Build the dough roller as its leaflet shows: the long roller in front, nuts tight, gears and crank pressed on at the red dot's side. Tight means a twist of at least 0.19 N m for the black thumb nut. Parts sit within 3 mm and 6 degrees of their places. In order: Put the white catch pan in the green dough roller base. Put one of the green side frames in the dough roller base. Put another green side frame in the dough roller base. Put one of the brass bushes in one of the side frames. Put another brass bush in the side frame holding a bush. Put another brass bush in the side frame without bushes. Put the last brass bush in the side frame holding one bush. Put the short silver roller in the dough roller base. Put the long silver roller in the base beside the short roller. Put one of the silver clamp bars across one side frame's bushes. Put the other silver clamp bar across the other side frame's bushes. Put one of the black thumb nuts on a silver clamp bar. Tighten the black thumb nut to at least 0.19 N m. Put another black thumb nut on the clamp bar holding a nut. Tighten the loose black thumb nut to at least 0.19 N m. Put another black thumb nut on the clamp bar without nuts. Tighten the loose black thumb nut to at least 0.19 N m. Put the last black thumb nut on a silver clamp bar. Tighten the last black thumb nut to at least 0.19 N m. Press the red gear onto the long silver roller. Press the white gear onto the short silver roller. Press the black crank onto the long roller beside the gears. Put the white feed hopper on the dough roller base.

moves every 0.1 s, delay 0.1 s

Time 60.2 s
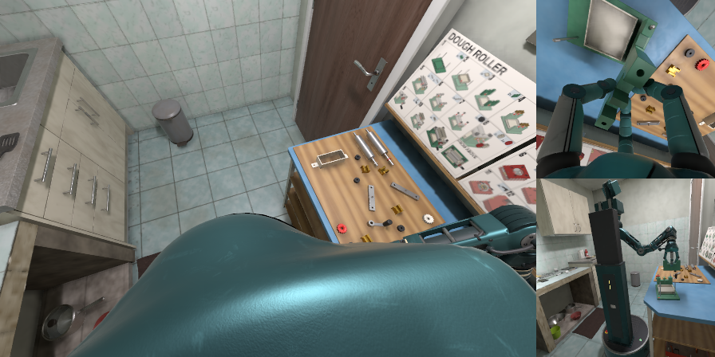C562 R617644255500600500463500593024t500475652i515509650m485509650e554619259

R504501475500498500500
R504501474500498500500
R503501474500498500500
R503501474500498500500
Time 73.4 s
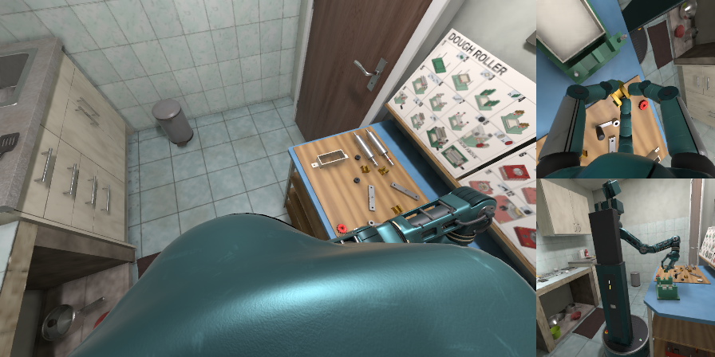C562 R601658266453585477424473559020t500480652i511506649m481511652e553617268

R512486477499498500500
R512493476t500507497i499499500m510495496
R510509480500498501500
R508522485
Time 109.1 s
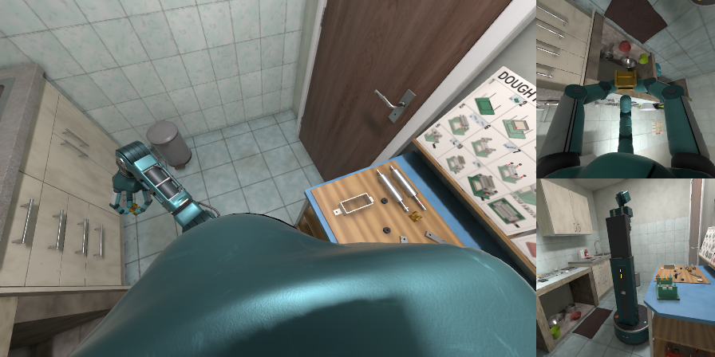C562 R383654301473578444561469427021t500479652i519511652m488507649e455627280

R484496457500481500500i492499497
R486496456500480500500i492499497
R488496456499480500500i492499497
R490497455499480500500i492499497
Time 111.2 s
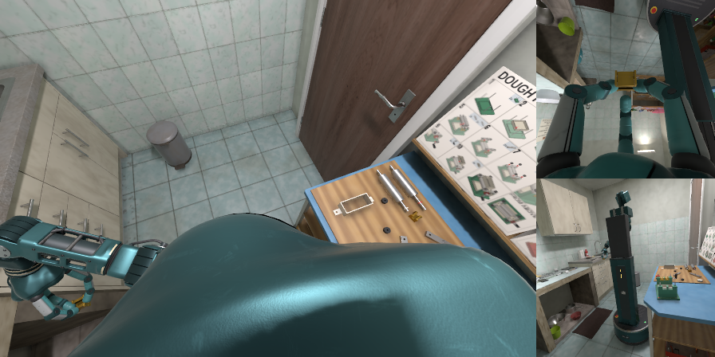C562 R374649239531578445595469509021t500479652i519511652m488507649e435619259

Ri491500497 B490500500
Ri491500497 B483500500
Ri491500497 B478500501
Ri491500497 B472500501
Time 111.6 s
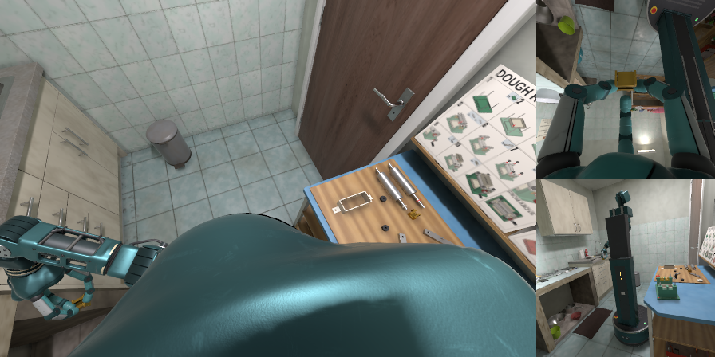C562 R375649238531578445595469509021t500479652i519511652m488507649e435619258

Ri491500497 B467500502
Ri491500497 B461500502
Ri491500497 B457500502
Ri491500497 B452500501
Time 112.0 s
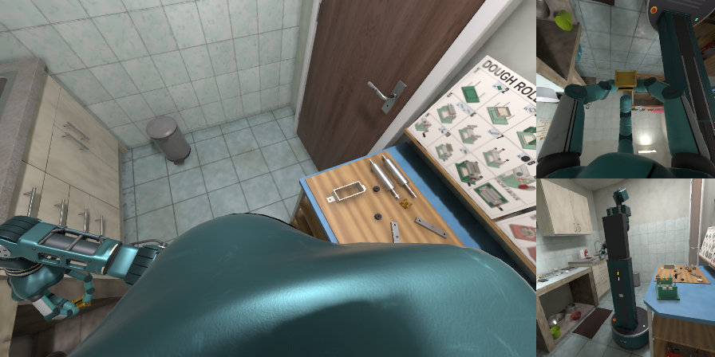C562 R375649239531578445595469509021t500479652i519511652m488507649e435619258

Ri491500497 B447500501
Ri491500497 B443500502
Ri491500497 B439500502
Ri491500497 B435500502
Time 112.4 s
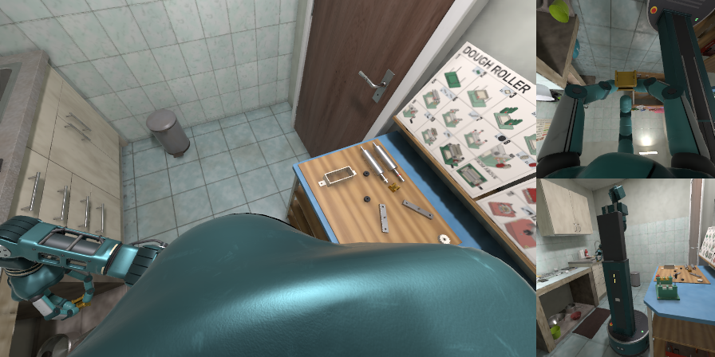C562 R374649239531578445595469509021t500479652i519511652m488507649e435619258

Rt501505498i491500497 B432500502
Rt501505498i491500497 B430500502
Rt501505498i491500497 B427500502
Rt501505498i491500497 B425500502
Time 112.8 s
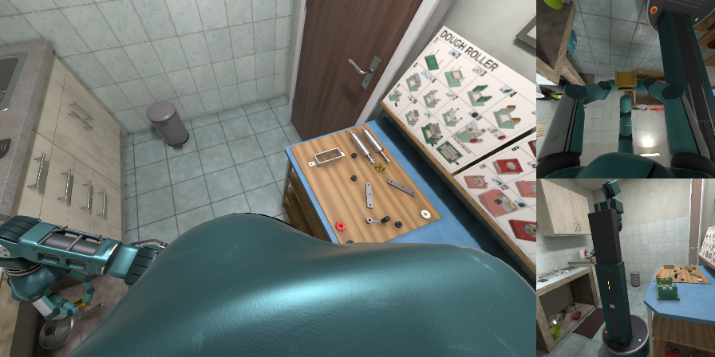C562 R374649239531578445595469509021t500479652i519511652m488507649e435619259

Rt501505498i491500497 B424500502
Rt501505498i491500497 B423500502
Rt501505498i491500497 B422500502
Rt501505498i491500497 B421500502
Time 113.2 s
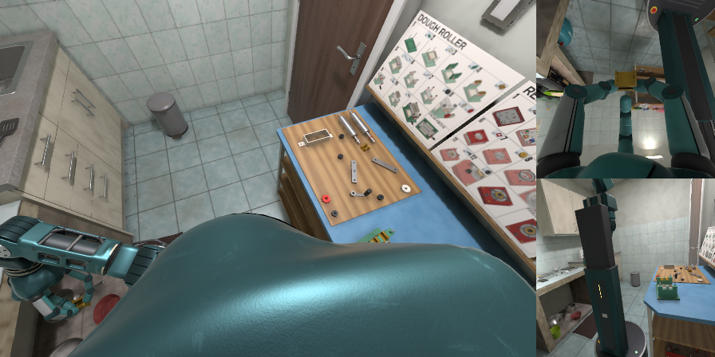C562 R374649239531578445595469509021t500479652i519511652m488507649e435619259

Rt501505498i491500497 B421500502
Rt501505498i491500497 B422500502
Rt501505498i491500497 B423500502
Rt501505498i491500497 B424500502
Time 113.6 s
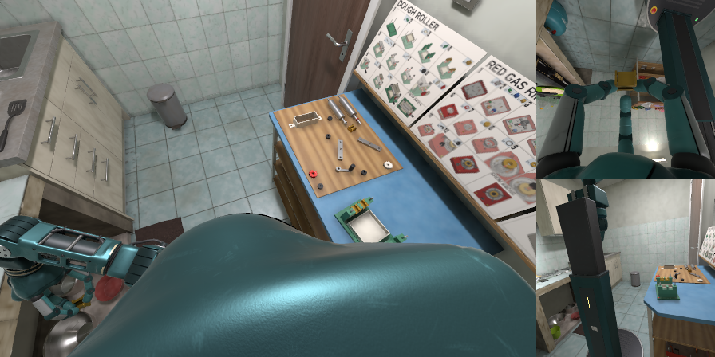C561 R374649239531578445595469509021t500479652i519511652m488507649e435619259

Rt501505498i491500497 B426500502
Rt501505498i491500497 B428500502
Rt501505498i491500497 B431500502
Rt501505498i491500497 B434500502
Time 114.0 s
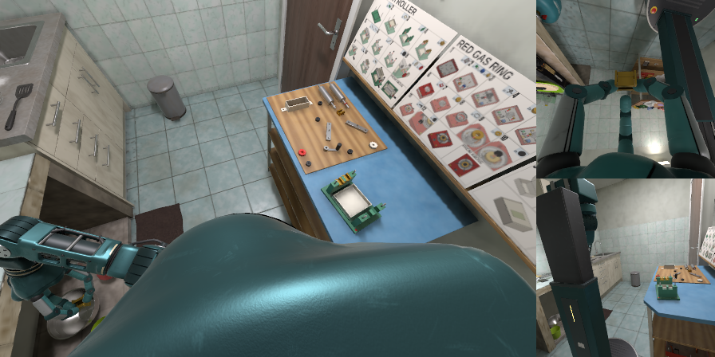C562 R374649239531578445595469509021t500479652i519511652m488507649e435619259

Rt501505498i491500497 B437500502
Rt501505498i491500497 B441500501
Rt501505498i491500497 B445500501
Rt501505498i491500497 B450500501
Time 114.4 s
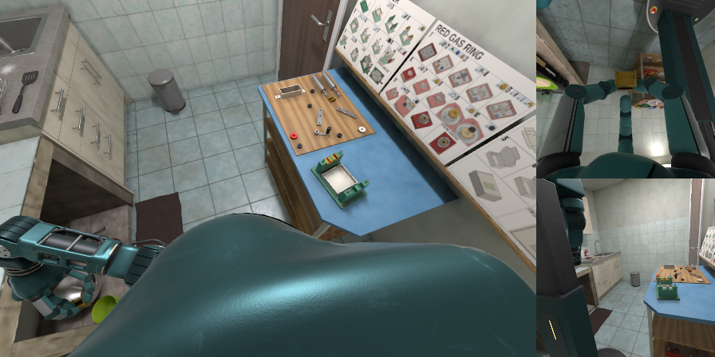C561 R374649239531578446595469509021t500479652i519511652m488507649e435619259

Rt501505498i491500497 B454500501
Rt501505498i491500497 B459500501
Rt501505498i491500497 B463500501
Rt501505498i491500497 B469500501
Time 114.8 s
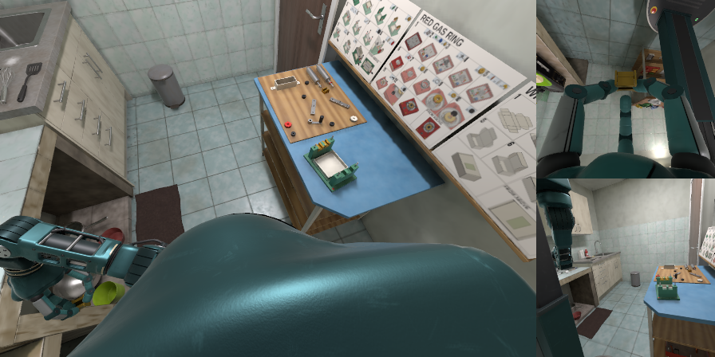C561 R374649239531578446595469509021t500479652i519511652m488507649e434619259

Rt501505498i491500497 B475500501
Rt501505498i491500497 B481500500
Rt501505498i491500497 B486500500
Rt501505498i491500497 B492500500
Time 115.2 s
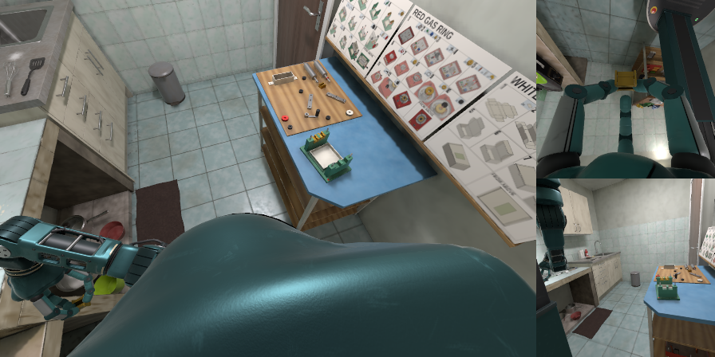C561 R374649239531578446595469509021t500479652i519511652m488507649e434619259

Rt501505498i491500497 B497500498
Rt501505498i491500497 B500500494
Rt501505498i491500497 B500500487
Rt501505498i491500497 B500500479
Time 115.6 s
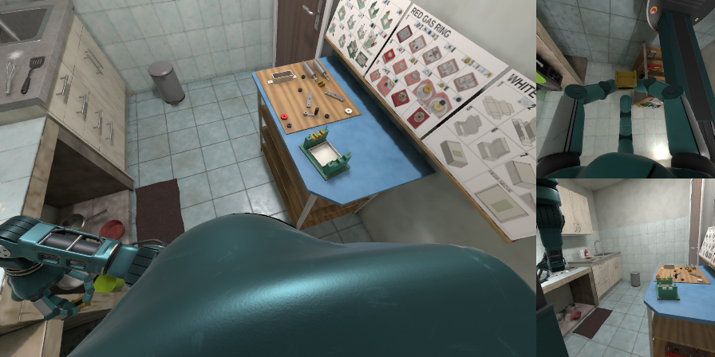C561 R374649239531578446595469509021t500479652i519511652m488507649e435619259

Rt501505498i491500497 B500500472
R501499500t501505498i491500497 B500500465
Rt501505498i491500497 B500500459
Rt501505498i491500497 B500500452
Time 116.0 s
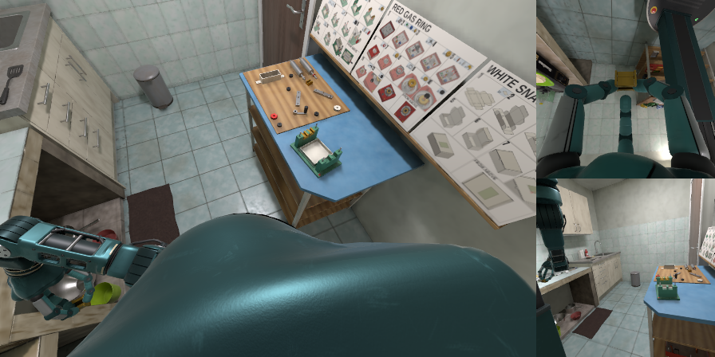C562 R374649239531578446595469509021t500479652i519511652m488507649e435619259

R500500501t501505498i491500497 B500500447
Rt501505498i491500497 B500500440
R501499501t501505498i491500497 B500500435
R501499501t501505498i491500497 B500500430
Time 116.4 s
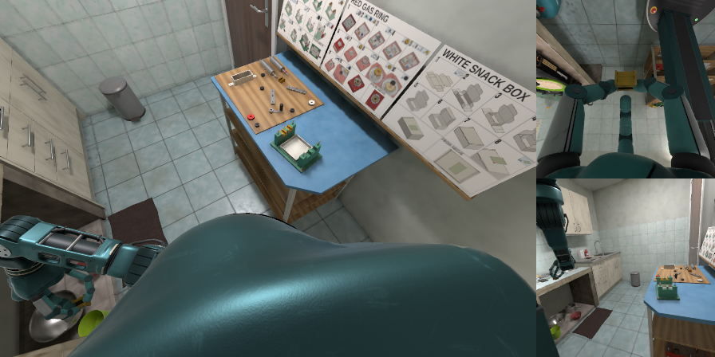C562 R375649239531578445595469509021t500479652i519511652m488507649e435619259

Rt501505498i491500497 B500500426
Rt501505498i491500497 B501500423
Rt501505498i491500497 B501500419
Rt501505498i491500497 B500500416
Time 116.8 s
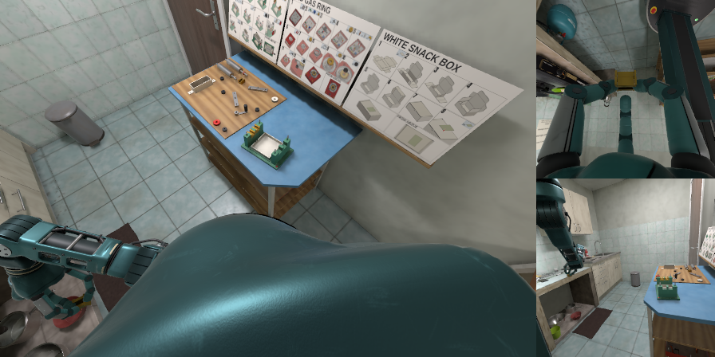C562 R375649239531578445595469509021t500479652i519511652m488507649e435619259

Rt501505498i491500497 B500500413
R501499500501501500500t501505498i491500497 B500500412
Rt501505498i491500497 B500500410
R500500500500500500500t501505498i491500497 B500500410
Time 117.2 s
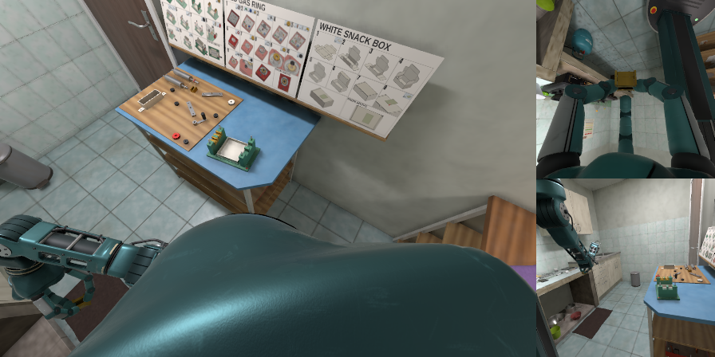C562 R375649239531578446595469509021t500479652i519511652m488507649e435620259

R500500500t501505498i491500497 B500500410
Rt501505498i491500497 B500500411
Rt501505498i491500497 B500500413
Rt501505498i491500497 B500500415
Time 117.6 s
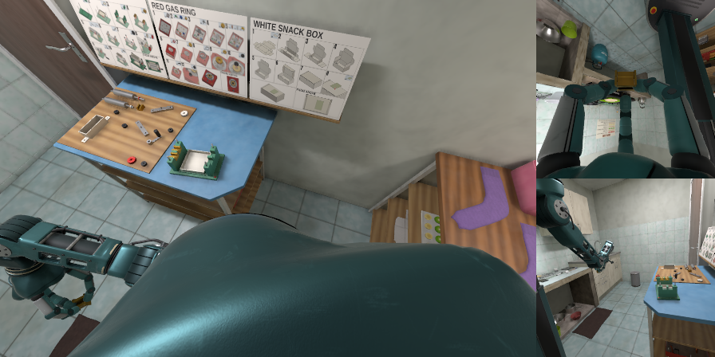C562 R375649239531578446595469509021t500479652i519511652m488507649e435619259

Rt501505498i491500497 B500500418
Rt501505498i491500497 B500500421
Rt501505498i491500497 B500500425
Rt501505498i491500497 B500500429
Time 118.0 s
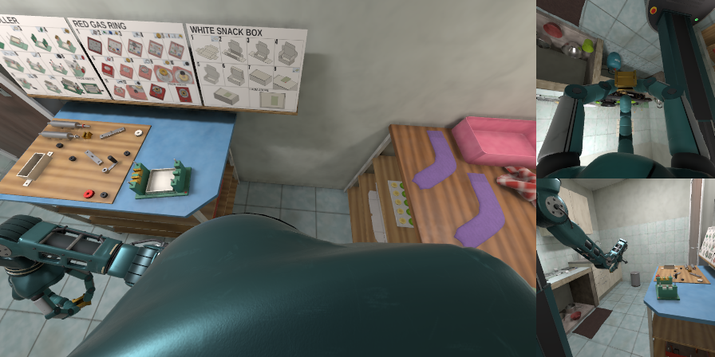C562 R375649239531578445595469509021t500479652i519511652m488507649e435619259

Rt501505498i491500497 B500500434
Rt501505498i491500497 B500500439
Rt501505498i491500497 B500500446
R500499499i491500497 B501500451
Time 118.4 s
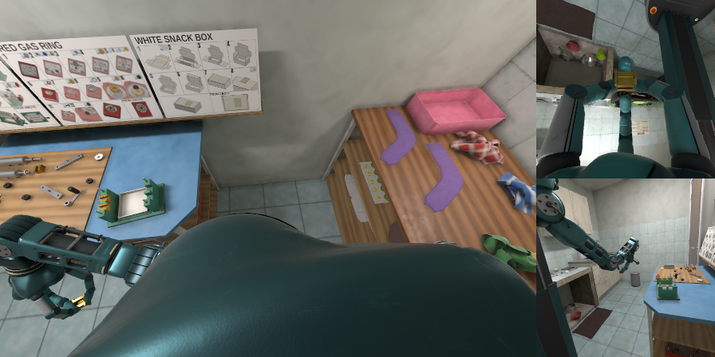C562 R375649239531578445595469509021t500479652i519511652m488507649e435619259

Ri491500497 B501500458
R500500499i491500497 B500500464
Ri491500497 B500500472
Ri491500497 B500500479
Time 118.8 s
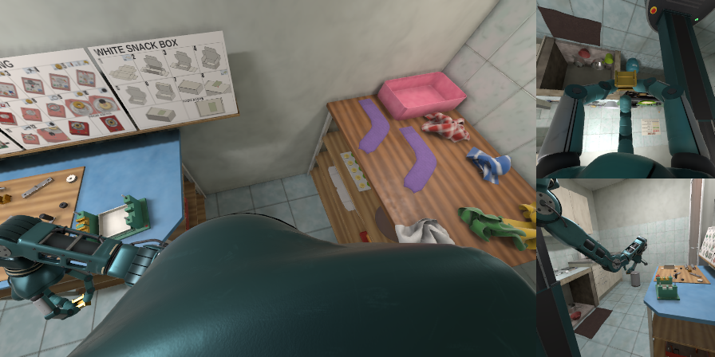C562 R375649239531578445595469509021t500479652i519511652m488507649e435619259

R500499499i491500497 B500500486
Ri491500497
Ri491500497
Ri491500497
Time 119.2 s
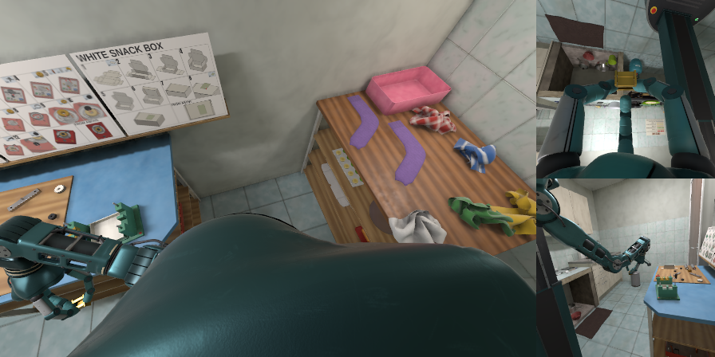C562 R374649239531578446595469509021t500479652i519511652m488507649e435620259

Ri491500497
Ri491500497
Ri491500497
Ri491500497
Ri491500497
Ri491500497
Ri491500497
Ri491500497
Ri491500497 B502500499
Ri491500497 B510500495
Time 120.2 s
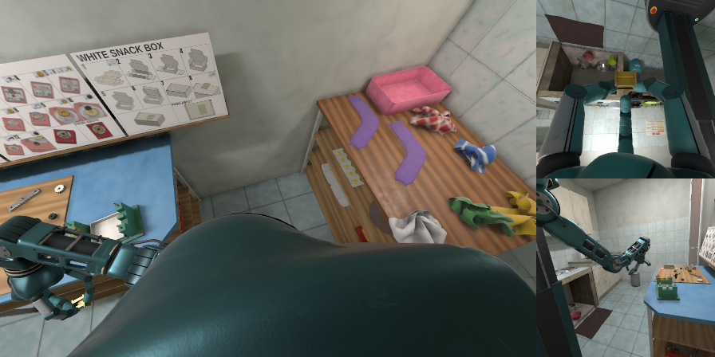C562 R374649239531578446595469509021t500479652i519511652m488507649e435619259

Ri491500497 B522500489
Ri491500497 B536499483
Ri491500497 B547499477
Ri491500497 B557499473
